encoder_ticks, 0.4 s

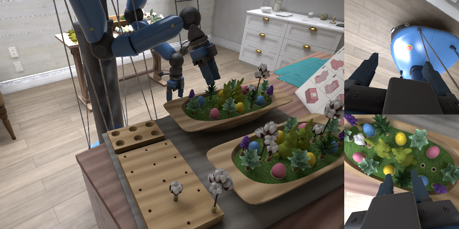R joints -36 7 108 -16 -89 31, 501 17 971, 50 2 -86, 4 -100 0, 39. L joints 2 -29 92 0 -62 -2, 198 220 682, 0 0 -100, 0 -100 0, 94. Torso joints 755. Base. Camera 826 -700 1339, -47 68 -57, 81 59 2
1634,2127,3276,1862,1033,2396,39,2073,1713,3092,2048,1338,2022,94,755,0,0,2048

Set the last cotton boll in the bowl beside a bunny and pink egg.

1742,2123,3345,1914,985,2287,43,2072,1713,3092,2048,1338,2024,94,755,0,0,2048
